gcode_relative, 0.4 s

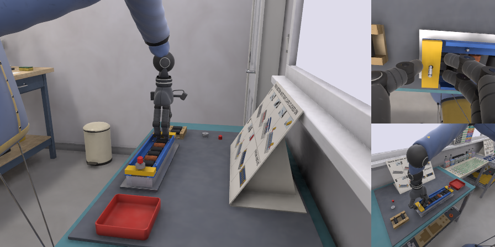R 672 118 75, 0 0 -100, -23 -97 0, 32, tips 0 -28 176, 15 27 178, -15 27 177. Base. Camera 665 -941 442, 8 95 -30, 100 -8 1

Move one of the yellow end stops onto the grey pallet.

G91 G1 X0.1 Y-0.2 Z6.9 A0.0 B0.0 C0.0 S17.7
